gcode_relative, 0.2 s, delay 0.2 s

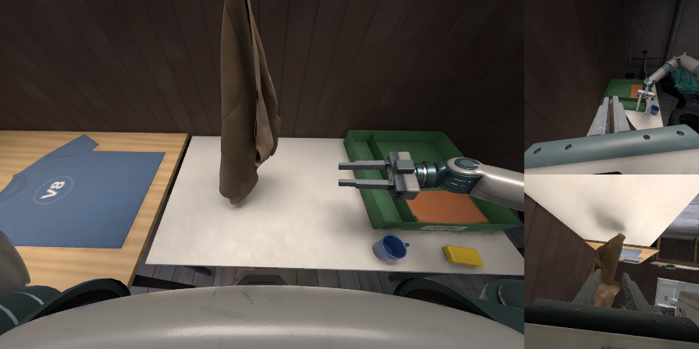R 432 -244 301, 23 92 -30, -97 23 -3, 50. L 532 47 704, 26 -87 -42, -96 -29 0, 8. Base. Head 0 54. Camera 128 -1 729, 58 0 -82, 0 -100 0

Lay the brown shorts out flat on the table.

T1 G91 G1 X2.9 Y1.5 Z0.1 A0.3 B0.0 C-0.8 S50.0
T2 G91 G1 X2.7 Y1.4 Z1.4 A0.1 B-0.4 C4.4 S5.4
